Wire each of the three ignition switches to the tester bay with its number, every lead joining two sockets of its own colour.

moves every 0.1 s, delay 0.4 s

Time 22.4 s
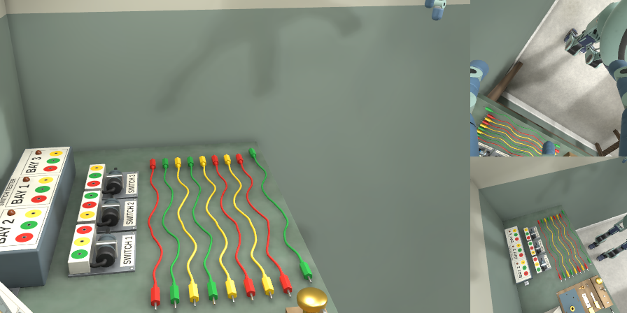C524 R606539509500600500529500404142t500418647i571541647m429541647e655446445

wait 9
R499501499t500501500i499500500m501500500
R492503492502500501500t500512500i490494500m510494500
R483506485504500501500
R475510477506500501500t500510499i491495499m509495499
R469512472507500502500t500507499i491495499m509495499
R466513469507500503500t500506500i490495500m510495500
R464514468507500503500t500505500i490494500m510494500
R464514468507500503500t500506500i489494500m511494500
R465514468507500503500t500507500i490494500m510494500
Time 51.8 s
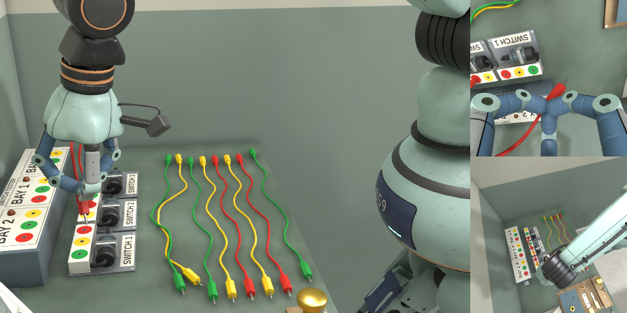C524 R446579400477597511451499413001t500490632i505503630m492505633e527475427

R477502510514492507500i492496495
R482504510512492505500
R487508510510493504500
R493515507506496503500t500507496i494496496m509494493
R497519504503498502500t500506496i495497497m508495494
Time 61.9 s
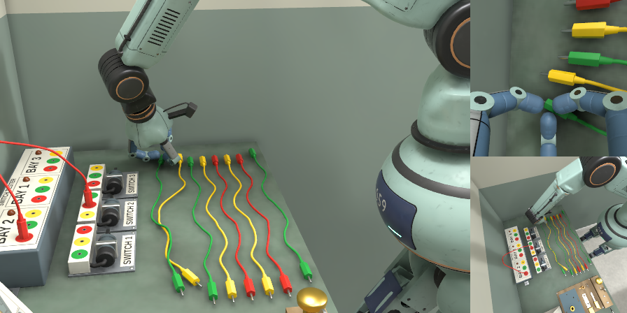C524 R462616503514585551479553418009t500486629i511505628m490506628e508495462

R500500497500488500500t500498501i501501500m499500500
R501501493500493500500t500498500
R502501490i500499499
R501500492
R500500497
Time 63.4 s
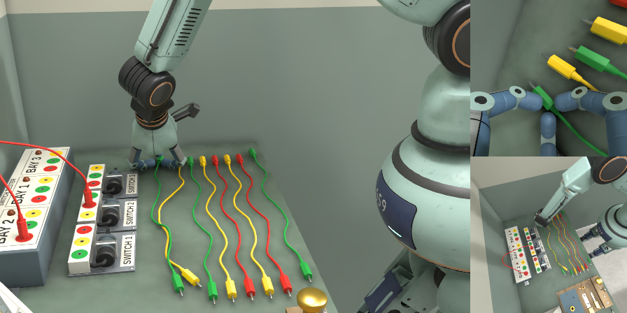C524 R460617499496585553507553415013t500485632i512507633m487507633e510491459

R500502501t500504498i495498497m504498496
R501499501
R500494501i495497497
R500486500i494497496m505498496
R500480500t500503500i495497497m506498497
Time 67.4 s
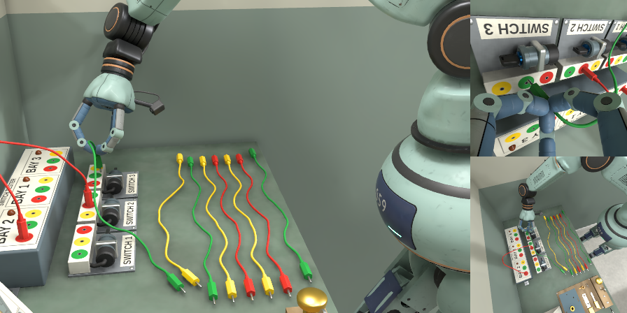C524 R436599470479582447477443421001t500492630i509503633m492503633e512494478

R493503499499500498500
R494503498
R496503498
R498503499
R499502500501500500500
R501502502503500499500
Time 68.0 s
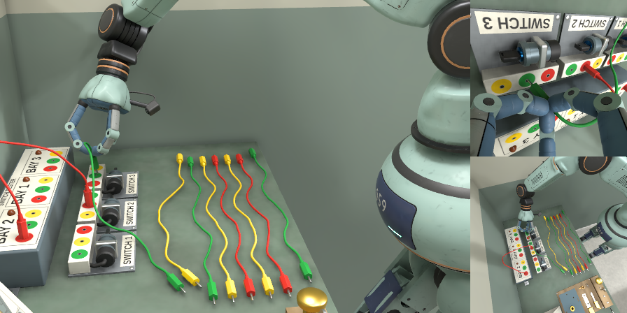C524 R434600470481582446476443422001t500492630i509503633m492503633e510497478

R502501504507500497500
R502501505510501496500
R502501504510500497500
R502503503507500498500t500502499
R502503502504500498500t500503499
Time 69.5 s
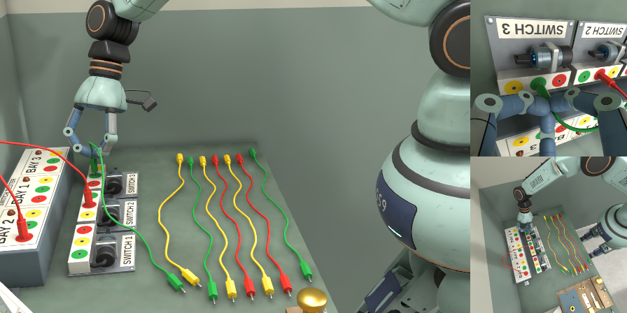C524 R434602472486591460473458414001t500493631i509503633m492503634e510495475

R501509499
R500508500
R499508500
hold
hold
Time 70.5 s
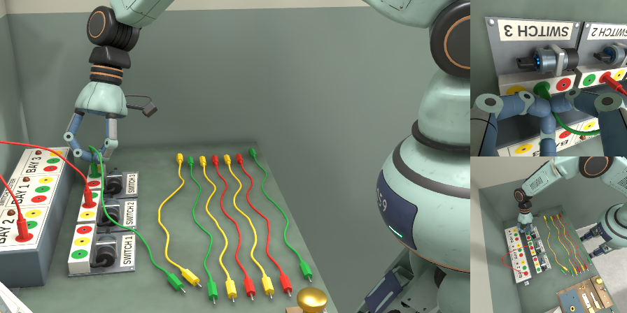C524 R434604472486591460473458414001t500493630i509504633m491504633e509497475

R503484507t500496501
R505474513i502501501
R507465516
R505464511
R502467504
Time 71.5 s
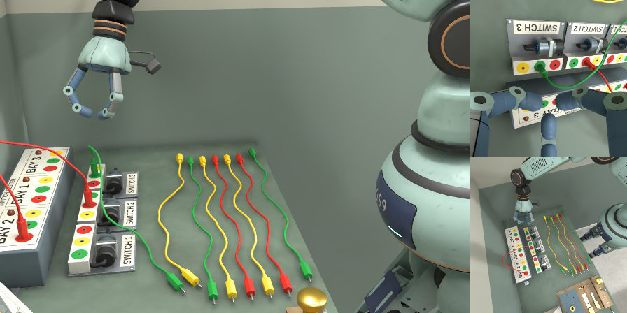C524 R436580478486591460473458414017t500484632i515508633m485509632e517484475

R511474474501493495500
R515485463501490493500
R518493456502489492500
R520501454502488492500
R520506454502488492500
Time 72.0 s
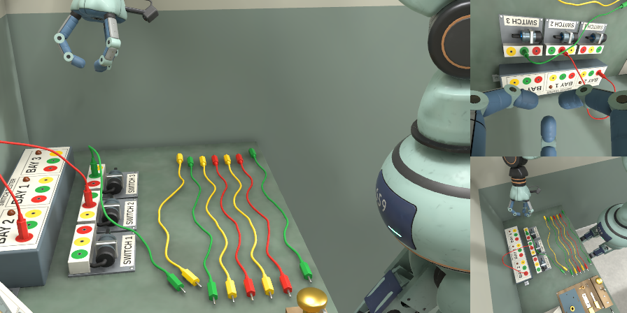C524 R439558472491592461476460412030t500477632i520511633m480511632e523475470

R519514457502489492500
R518521458502489492500
R518525457502489492500
R518525457502489492500
R517524459502489492500
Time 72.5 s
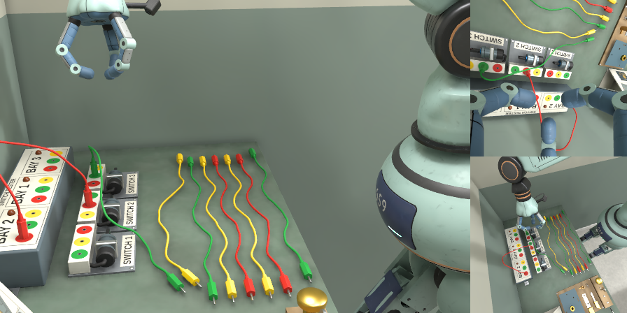C524 R451559448512593466490467406032t500476632i521512633m479512632e524472459

R518525458502489492500
R518526458501490493500
R518527459501490493500
R517527462502490493500
R515528464502491494500
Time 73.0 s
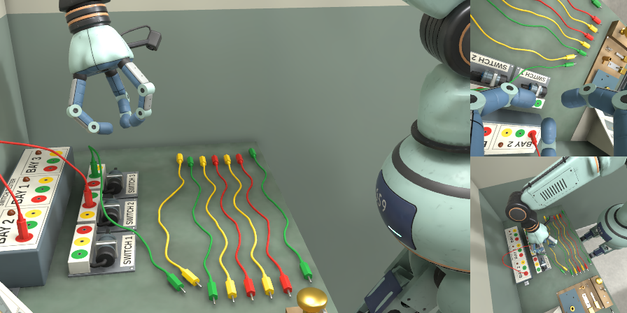C524 R462573425533591475506472404032t500476632i521512633m479512632e519478447

R513529468501492495500
R512530473501493495500
R510526478501495496500
R507519484500496497500
R504510491
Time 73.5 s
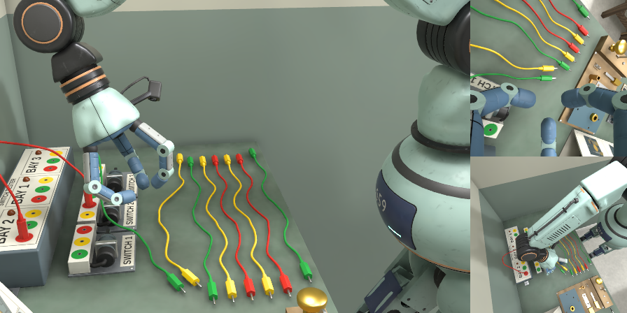C524 R472588405547587485519473406032t500476632i521512633m479512632e513488434

hold
hold
hold
R505511500500496500500t500502500i499499499
R512522500500492500500t500504499i496498498m503498499
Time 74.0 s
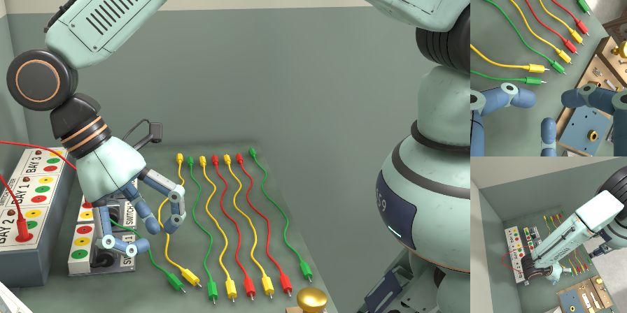C524 R475597398552585489524473407032t500476632i521512633m479512632e511495428

R516529500500491500500t500503500i498499500m502499500
R516530501500491500500t500502500i497498499m503498499
R513526501500493500500t500499501i501500501m500500501
R508520500t500501499i497498498m503498498
R504513500t500500501i500500501m500500501
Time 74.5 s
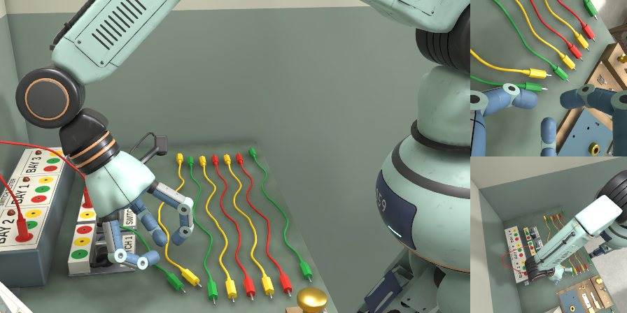C524 R481607398553585495534473410026t500479632i518511632m481511632e510498426

R501509500t500500501
R498505500500504501500
R495502500500509500500t500500499
R493500500500514500500t500503498i497498498m504498498
R493500499500517500500t500505497i493496496m507496496
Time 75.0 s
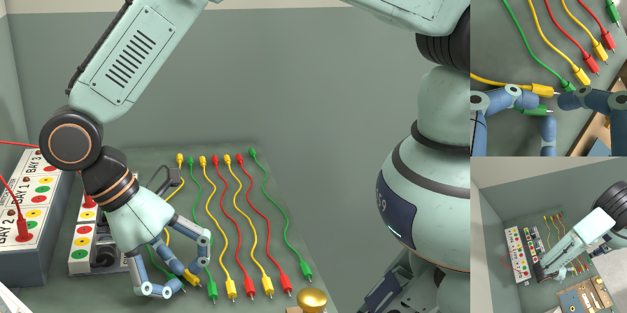C524 R484615398553585497538473411025t500479633i518510633m482510633e509502424

R492499499500518500500t500507497i491495494m509495494
R492500500500517500500t500499501i500500501m500500501
R492501501500517500500t500498502i504502503m496502503
R492501501500518500500t500497503m494503505
R494500501500518500500m497502502
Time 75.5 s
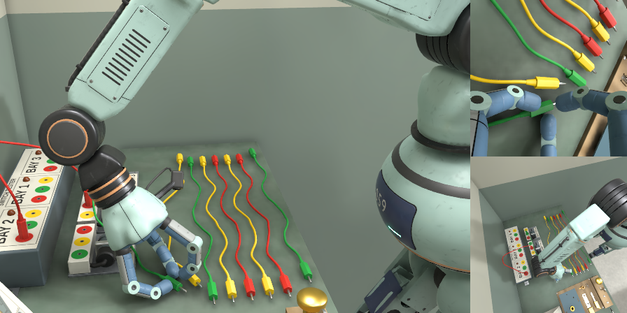C524 R480615398550585482511473404011t500485630i511506628m489506629e507502428

R495500502500517500500i501501501
R496500502500515500500
R497500502500512500500t500499500i502501501m499501500
R494500506500507501500
R492501510i501501500
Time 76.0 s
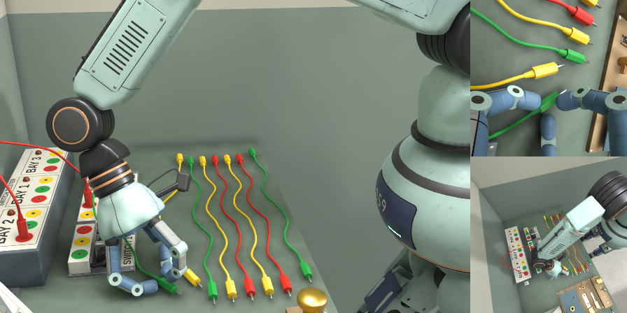C524 R476616398542585467480474406021t500481633i516509632m484509633e507500433

R494501507
hold
hold
R500500500
hold
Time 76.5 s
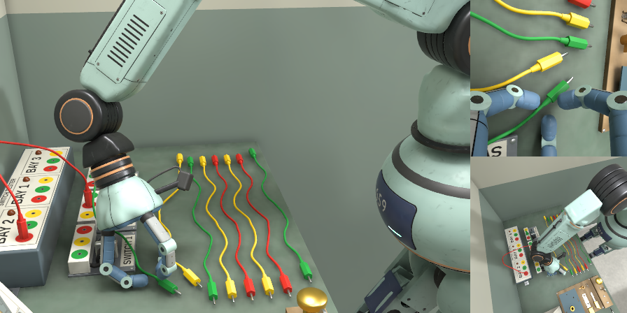C524 R473616401538585464472473408023t500481633i517510633m483510633e507499436

R501500499
R503501498
R504501497
R504501496t500506500i496497500m505497500
R504501496
R504501497i496497500m505497500
R502501498t500505500i495498500m505497500
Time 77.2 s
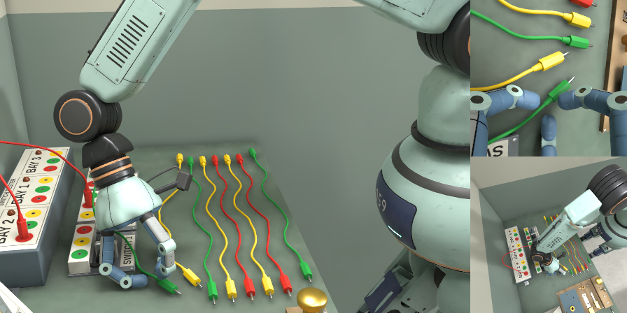C524 R474616400538585464472473408023t500481633i517510633m483510633e507499436

Ri495498500m505497500
R500502499t500499499i500500499m505497499
Rt500502498i498498499m503498498
Rt500505496i495497496m505497495
hold
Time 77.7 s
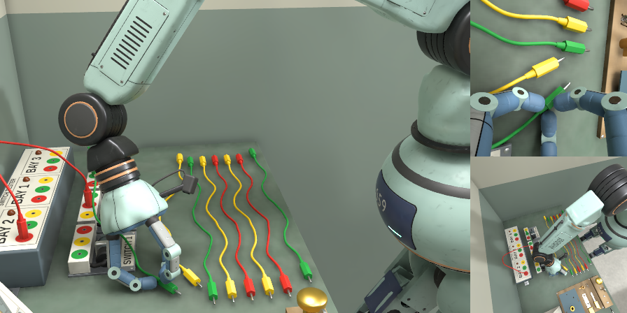C524 R475616399538585464472474408010t500488634i512507633m490506634e507498435

R500499500t500505497i495498498
R500494500t500505497m505496495
R500485500t500505497m506495495
R500480500t500506496i497498499m507495494
R500486500i496497498m506496496
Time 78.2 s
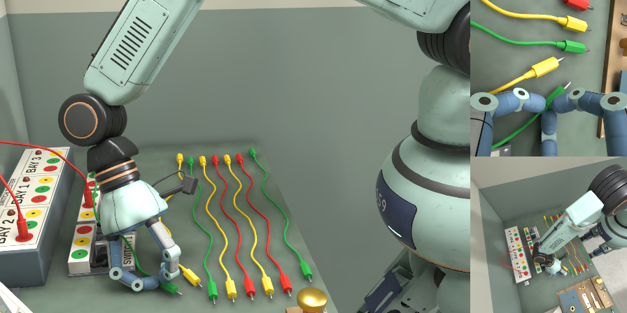C524 R475617399538585464472474408007t500488633i510506630m491506633e507498435

R500495500
R500499500500500499500t500503499i499499500m504496497
R500500500i500500501
Rt500504498i499500500m505496497
Rt500503498m504496497
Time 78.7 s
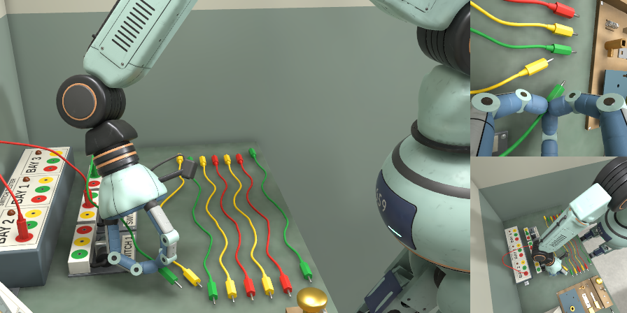C524 R475610399538585464472473408002t500490631i506503629m492506632e510494436

R499497501
R496487505503502502500
R493475510506504503500
R490464513509505504500
R487457516511506505500
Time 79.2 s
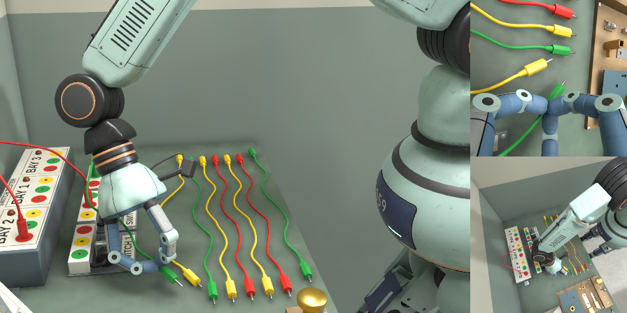C524 R475610399539585464471474408002t500490632i506504630m492506632e510494436

R486453517511507506500
R486452518511507506500t500504498m505495496
R486452518512507505500t500503498m504496497
R485455518512507505500t500504498i498499499m505495496
R483459520512507505500t500505497m506494495
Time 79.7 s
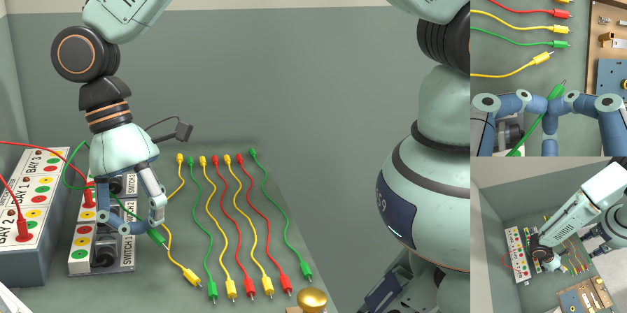C524 R470592405529592473465485408002t500490632i506504630m492506632e519479438

R480465524512507505500t500506497i496498498m507494495
R475473530513507506500t500506496i496497497m508493493
R472483534514507507500t500507495i494497496m510493492
R469487538514508507500t500508495m510492492
R469491539514508506500
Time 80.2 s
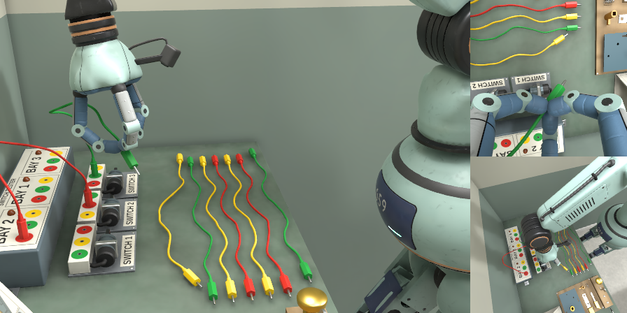C524 R461568417516598491453500412001t500491632i506503630m492506633e528470440

R469495539514508507500
R468498539514508507500
R467501540514508507500
R467505540514508507500
R469508538514508507500
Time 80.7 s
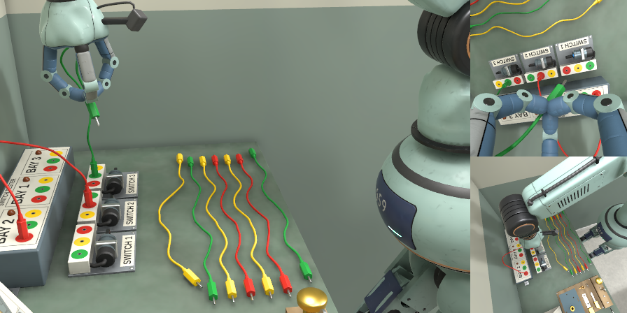C524 R442559439503598517438515423001t500491633i506503630m492506633e523474442

R472513536514508507500
R478523531513507506500
R485534524512506506500
R491543517510505505500
R496546511507504504500
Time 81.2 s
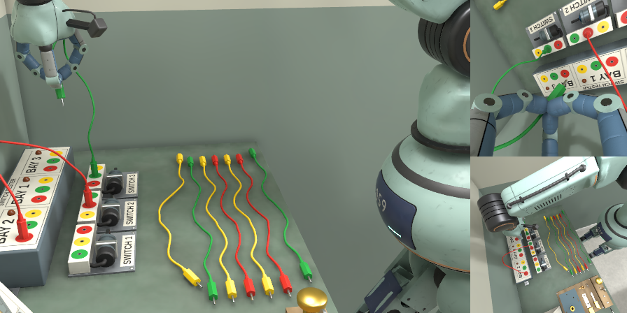C524 R426561459496592539426523437001t500491633i506503630m492506633e512488444

R498542507505502503500
R499534503t500507495
R501525500501500500500t500506496i496497497m509493493
R501516500i496498498m508493494
R500507500
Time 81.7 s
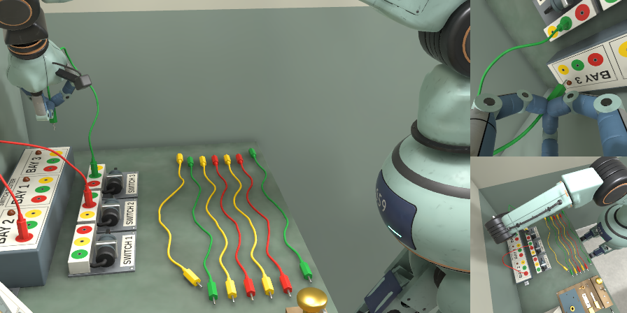C524 R419582470493582556417526450001t500491633i506503630m492506633e505501444

hold
hold
hold
R496502501500500502500
R493503502
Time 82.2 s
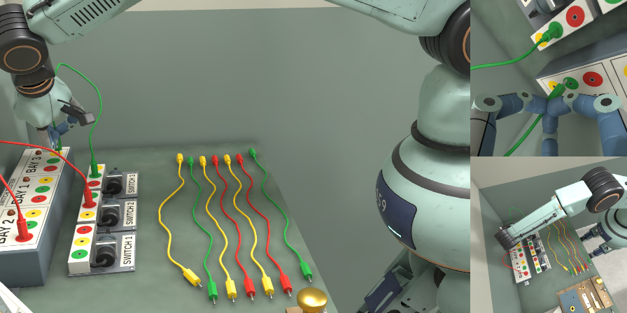C524 R419590470493582557417527451001t500491633i506503630m493506634e503505444

R494504502500501502500
R495504502
R496503503
R497504503
R499503501498500500500
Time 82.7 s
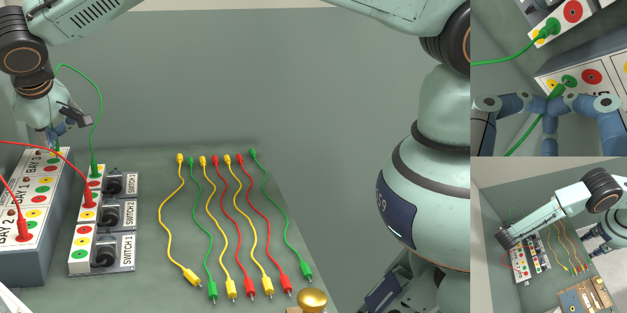C524 R417591471491582557417525451001t500491633i506503630m493506634e502507444

R500502498496500500500
R501501496493500499500
R501501496490500499500
R501502496490500499500
R501503497492500500500t500507495i495497496m509493492
